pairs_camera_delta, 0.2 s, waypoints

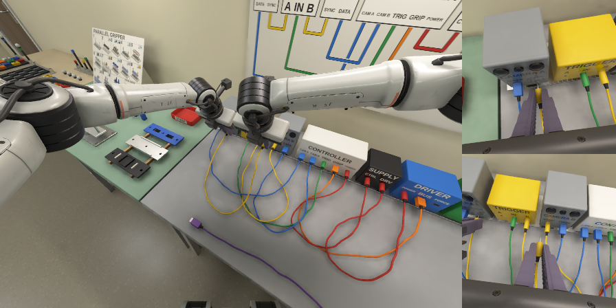R 108 -34 556, 25 26 93, 86 38 -34, 12. L -11 -92 689, 26 26 93, 86 38 -34, 11. Base. Head 0 48. Camera 500, 0 -67 -74

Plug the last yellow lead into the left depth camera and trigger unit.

R: grip=-11 | L: position x=+3 y=-3 z=+3 grip=-11 | base forward=+0 left=+0 turn_left=+0.0 | head pan=+0.1 tilt=+0.0
